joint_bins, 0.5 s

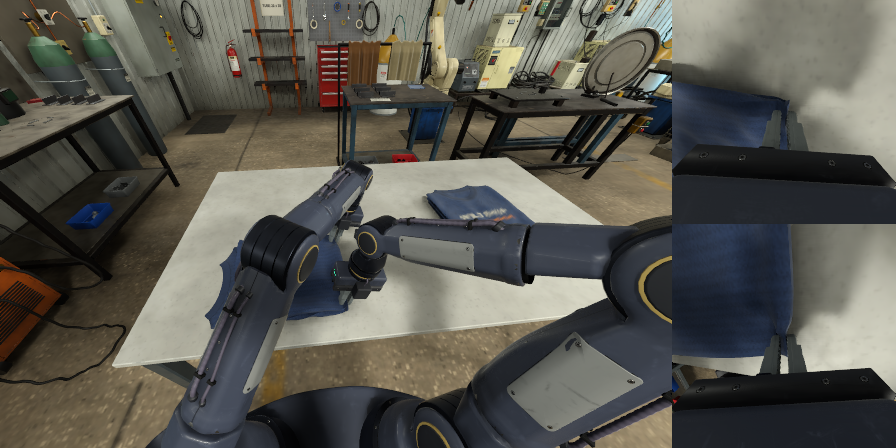R joints -10 11 18 119 -10 53 32, 331 -62 823, -1 26 -97, 3 -96 -26, 8. L joints -45 65 -24 46 -8 91 34, 543 -54 823, -1 25 -97, 3 -97 -26, 8. Torso joints 318. Base. Camera 55 -10 1338, 73 -7 -68, -10 -99 0

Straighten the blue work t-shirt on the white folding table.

130 128 130 129 127 126 128 18 127 128 126 130 130 126 128 18 150 128 128 128
